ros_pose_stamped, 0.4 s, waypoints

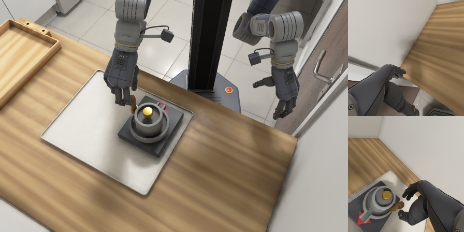R 510 -286 169, -1 1 -100, 96 -29 -1, 34, tips 15 22 124, 24 71 125, 6 71 125, -10 40 66, -21 39 59. L 488 121 113, -16 -18 -97, -82 -52 23, 96, tips 15 11 123, 21 -104 125, 4 -104 126, -13 -105 122, -28 -103 103. Base. Camera 965 -160 834, -50 0 -87, -1 100 1
right_pose: {position: {x: 0.5104, y: -0.2856, z: 0.1686}, orientation: {x: -0.803, y: -0.596, z: 0.000, w: 0.004}}
right_gripper: {position: 0.0339}
right_thumb: {thumb_x: 0.0150, thumb_y: 0.0224, thumb_z: 0.1243}
right_index: {index_x: 0.0236, index_y: 0.0711, index_z: 0.1251}
right_middle: {middle_x: 0.0064, middle_y: 0.0714, middle_z: 0.1250}
right_ring: {ring_x: -0.0099, ring_y: 0.0400, ring_z: 0.0661}
right_little: {little_x: -0.0209, little_y: 0.0387, little_z: 0.0593}
left_pose: {position: {x: 0.4882, y: 0.1210, z: 0.1135}, orientation: {x: 0.872, y: -0.475, z: -0.026, w: 0.116}}
left_gripper: {position: 0.0960}
left_thumb: {thumb_x: 0.0151, thumb_y: 0.0106, thumb_z: 0.1232}
left_index: {index_x: 0.0213, index_y: -0.1039, index_z: 0.1248}
left_middle: {middle_x: 0.0041, middle_y: -0.1040, middle_z: 0.1257}
left_ring: {ring_x: -0.0127, ring_y: -0.1046, ring_z: 0.1220}
left_little: {little_x: -0.0282, little_y: -0.1031, little_z: 0.1029}
base: {forward: 0.0000, left: 0.0000, turn_left: 0.000}

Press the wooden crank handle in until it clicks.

right_pose: {position: {x: 0.5109, y: -0.2848, z: 0.1548}, orientation: {x: -0.803, y: -0.595, z: 0.000, w: 0.004}}
right_gripper: {position: 0.0337}
right_thumb: {thumb_x: 0.0152, thumb_y: 0.0227, thumb_z: 0.1244}
right_index: {index_x: 0.0237, index_y: 0.0716, index_z: 0.1251}
right_middle: {middle_x: 0.0064, middle_y: 0.0719, middle_z: 0.1251}
right_ring: {ring_x: -0.0099, ring_y: 0.0399, ring_z: 0.0664}
right_little: {little_x: -0.0213, little_y: 0.0386, little_z: 0.0590}
left_pose: {position: {x: 0.4882, y: 0.1210, z: 0.1134}, orientation: {x: 0.872, y: -0.475, z: -0.026, w: 0.116}}
left_thumb: {thumb_x: 0.0150, thumb_y: 0.0100, thumb_z: 0.1241}
left_index: {index_x: 0.0213, index_y: -0.1038, index_z: 0.1252}
left_middle: {middle_x: 0.0041, middle_y: -0.1038, middle_z: 0.1257}
left_ring: {ring_x: -0.0127, ring_y: -0.1044, ring_z: 0.1220}
left_little: {little_x: -0.0282, little_y: -0.1034, little_z: 0.1032}
base: {forward: -0.0001, left: 0.0000, turn_left: 0.000}
